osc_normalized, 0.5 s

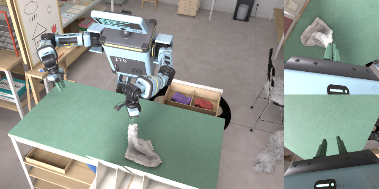R 474 -331 941, 0 27 -96, -100 2 1, 32. L 676 219 985, 2 2 -100, -85 -52 -3, 3. Base. Camera 1673 529 2019, -76 -20 -63, -28 96 4

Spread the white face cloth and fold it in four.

[0.000, 0.000, 0.000, 0.000, 0.000, 0.000, 0.42, -0.150, -0.241, 0.451, -0.015, 0.032, -0.125, 1.00, 0.000, 0.000, 0.000]
